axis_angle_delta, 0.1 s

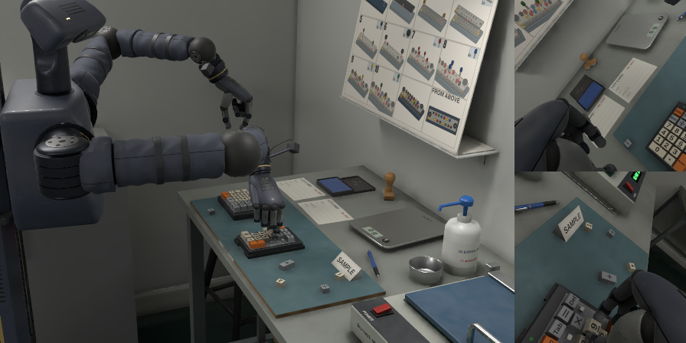R 525 -33 58, 1 6 -100, 12 -99 -6, 5, tips 15 32 124, 15 61 126, 6 44 73, -10 40 65, -21 39 58. L 502 297 222, -8 2 -100, -97 21 9, 11, tips 15 -28 125, 15 -65 126, 6 -44 74, -10 -40 66, -21 -39 59. Base. Camera 143 -1485 793, 21 91 -36, 97 -23 1

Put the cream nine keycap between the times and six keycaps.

right position: 0.0 0.0 -0.3; rotation: -0.65 -0.64 -0.41 0.7; gripper: 0.4; thumb: 0.0 0.1 0.0; middle: 0.0 0.0 0.0; ring: 0.0 0.0 0.0; little: 0.1 0.0 0.1
left position: 0.0 0.0 0.0; gripper: 1.1; thumb: 0.0 0.0 0.0; index: 0.0 0.0 0.0; middle: 0.0 0.0 0.0; ring: 0.0 0.0 0.0; little: 0.0 0.0 0.0
